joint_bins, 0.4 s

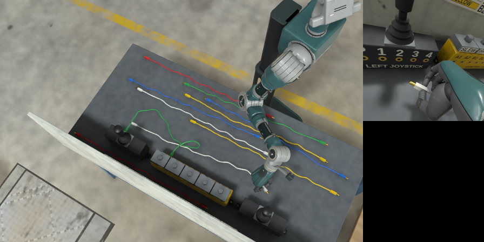R joints -18 11 36 119 -11 -88 80, 283 -494 58, 27 -2 -96, -27 -96 -5, 1, tips 18 35 106, 19 57 108, 7 45 63, -10 43 56, -22 41 51. Torso joints 781. Base. Camera 366 -909 1760, -32 21 -92, 70 71 -9

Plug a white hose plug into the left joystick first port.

167 122 118 118 89 85 158 0 128 128 128 128 128 128 128 128 128 128 128 128 128 128 128 129 128 128 128
